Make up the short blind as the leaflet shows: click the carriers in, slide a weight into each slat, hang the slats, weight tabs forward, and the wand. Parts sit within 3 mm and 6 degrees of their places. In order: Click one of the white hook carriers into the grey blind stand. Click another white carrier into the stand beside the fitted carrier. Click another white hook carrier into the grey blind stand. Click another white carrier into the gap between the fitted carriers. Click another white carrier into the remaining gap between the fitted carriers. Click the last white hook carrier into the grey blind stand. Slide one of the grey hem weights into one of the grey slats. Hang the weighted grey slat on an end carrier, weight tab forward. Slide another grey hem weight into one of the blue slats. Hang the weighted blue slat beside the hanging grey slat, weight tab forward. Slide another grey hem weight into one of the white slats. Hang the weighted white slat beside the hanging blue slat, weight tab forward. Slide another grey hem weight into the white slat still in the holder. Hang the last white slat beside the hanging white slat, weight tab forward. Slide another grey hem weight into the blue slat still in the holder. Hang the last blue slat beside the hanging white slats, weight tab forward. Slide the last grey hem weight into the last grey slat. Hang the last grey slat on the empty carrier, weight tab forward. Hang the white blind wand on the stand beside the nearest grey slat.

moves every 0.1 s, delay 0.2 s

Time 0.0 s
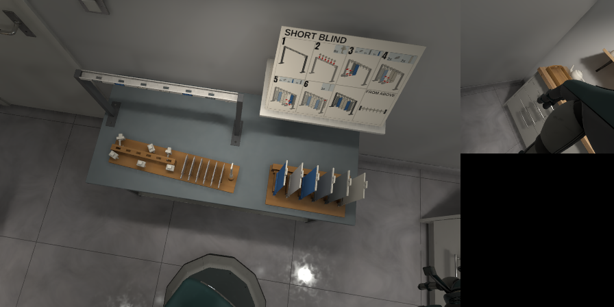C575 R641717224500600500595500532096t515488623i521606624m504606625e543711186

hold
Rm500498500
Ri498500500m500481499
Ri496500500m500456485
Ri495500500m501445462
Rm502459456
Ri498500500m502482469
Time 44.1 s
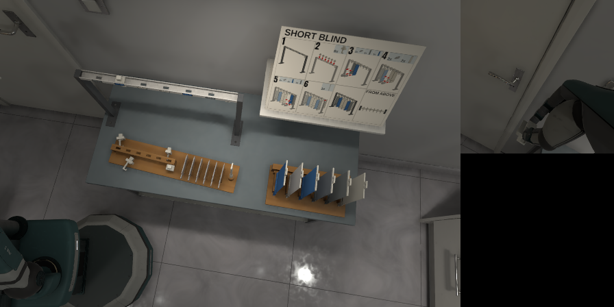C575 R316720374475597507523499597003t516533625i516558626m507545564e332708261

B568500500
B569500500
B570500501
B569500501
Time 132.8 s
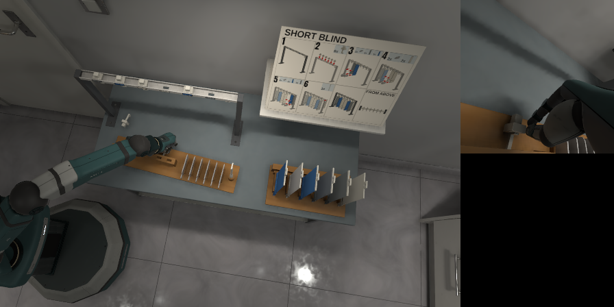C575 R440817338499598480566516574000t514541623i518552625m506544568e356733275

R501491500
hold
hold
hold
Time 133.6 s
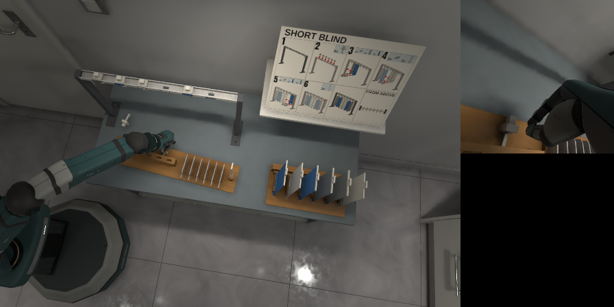C575 R438812338499598478564518575000t514541623i518552625m506544568e355732275

R480500501495493502500
R485500502497495501500
R493500501498497501500
R498500500
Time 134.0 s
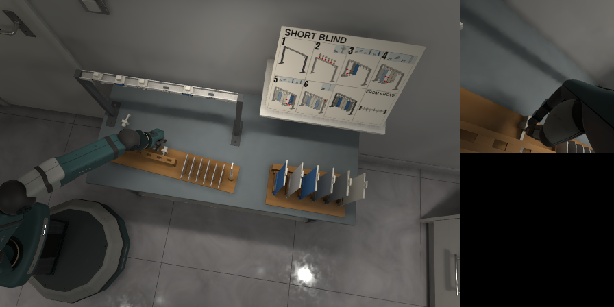C575 R429812339500596472554523581000t514541623i518552625m506544568e351727275

hold
hold
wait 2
R500508500
R500515500
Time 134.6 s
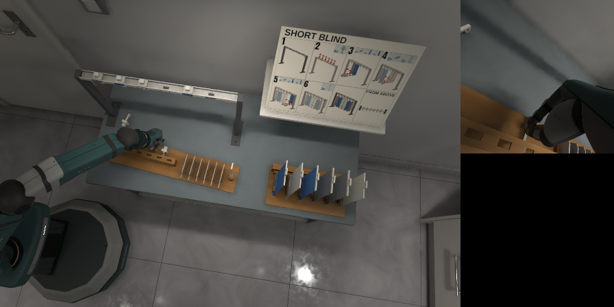C575 R428812339500596471553525581000t514541623i518552625m506544568e351727276

R500518500
R501515500
R505509498501501500500
R510504496500502500500
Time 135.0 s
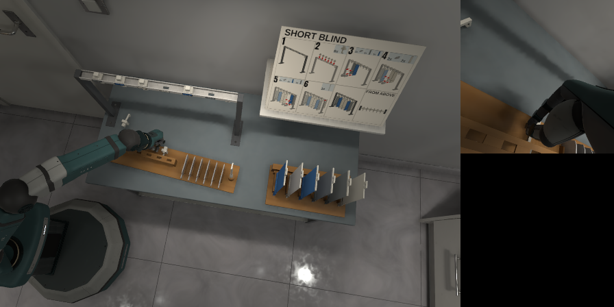C575 R428817339500596471553525581000t514541623i518552625m506544568e352729276

R512500495500502500500
R512500496
R512500496500502500500
R511498496
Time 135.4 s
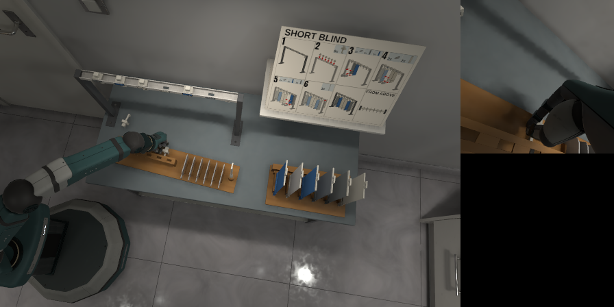C575 R432820337499596471555525580000t514541623i518552625m506544568e355732277

R506491498
R501484500
R499482500
R498485500
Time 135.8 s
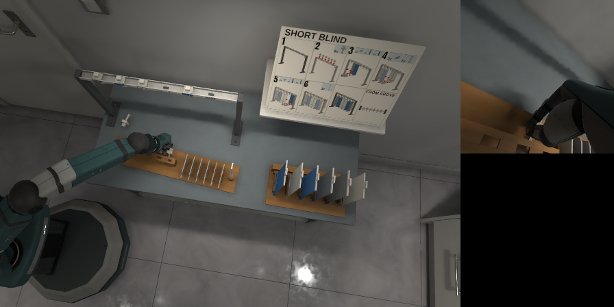C575 R436818337498596471556525579000t514541623i518552625m506544568e356734276

R499491500
hold
hold
R508500499500501500500
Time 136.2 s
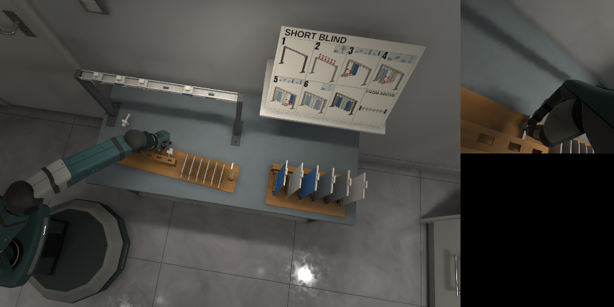C575 R435812337499596471556525579000t514541623i518552625m506544568e355731275

R516500499
R522500499500502500500
R522500499500502500500
R519500499500502499500
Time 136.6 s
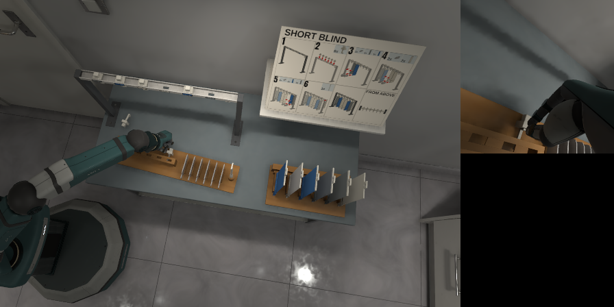C575 R440812337498596471557525578000t514541623i518552625m506544568e358737276

R514500499
R507500499
hold
hold
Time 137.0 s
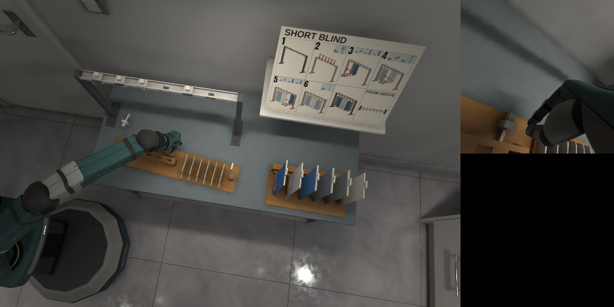C575 R447812336498596471559524577000t514541623i518552625m506544568e362743277

R500500500
hold
R500501500
R500507500
R500515500
R500517500
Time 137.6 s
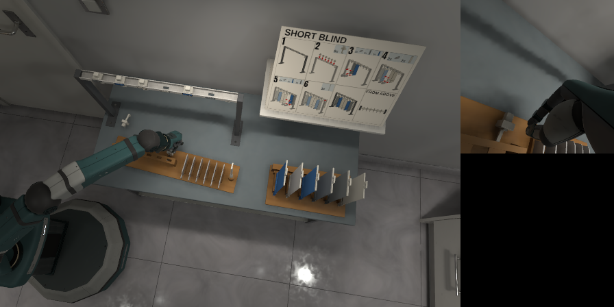C575 R447812336498596471559524577000t514541623i518552625m506544568e362743277

R499515500
R494509501500500500500
R490503503500499500500
R488499504
